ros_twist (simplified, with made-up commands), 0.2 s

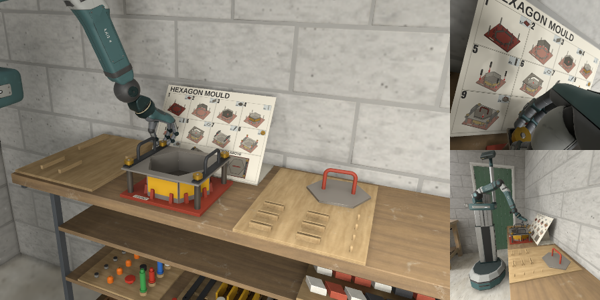R 259 586 118, -14 15 -98, 58 82 5, 17, tips 12 29 123, 23 58 124, 4 63 125. Base. Camera 987 -432 553, -41 84 -35, 90 44 3

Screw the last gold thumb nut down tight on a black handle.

twist: {linear: {x: 0.003, y: 0.001, z: -0.002}, angular: {x: 0.28, y: 0.47, z: -0.63}}
gripper: {position: 0.002}
thumb: {thumb_x: 0.006, thumb_y: 0.002, thumb_z: -0.001}
index: {index_x: 0.000, index_y: 0.000, index_z: 0.000}
middle: {middle_x: 0.003, middle_y: -0.002, middle_z: -0.005}
cmd_vel: {linear: {x: 0.000, y: 0.000}, angular: {z: 0.00}}
